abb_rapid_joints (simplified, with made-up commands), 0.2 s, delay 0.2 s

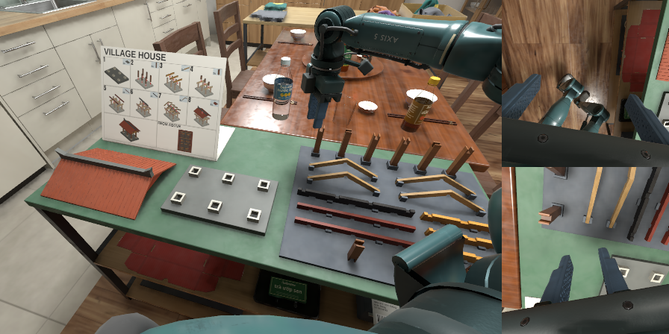R joints 108 60 -108 79 -80 89 -55, 507 -412 175, 0 1 -100, -96 29 0, 34. L joints 129 63 -111 107 -70 98 -103, 410 312 278, 1 1 -100, 58 -82 0, 110. Torso joints 315. Base. Head -26 43. Camera 104 -36 498, 66 -32 -68, -44 -90 0
T_ROB_R: MoveAbsJ [107.5,59.9,-108.2,79.4,-80.4,88.7,-54.9], v10, fine, tool0;
T_ROB_R: g_MoveTo 34.2;
T_ROB_L: MoveAbsJ [129.4,62.7,-111.5,106.8,-69.9,98.4,-102.7], v10, fine, tool0;
T_ROB_L: g_MoveTo 110.0;
Set_torso [315.2];
Set_base [0.0,0.0,0.0];
Set_head [-25.9,43.0];

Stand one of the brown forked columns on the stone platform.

T_ROB_R: MoveAbsJ [104.3,57.6,-108.4,69.2,-80.2,86.6,-46.3], v300, fine, tool0;
Set_base [0.0,0.1,0.0];
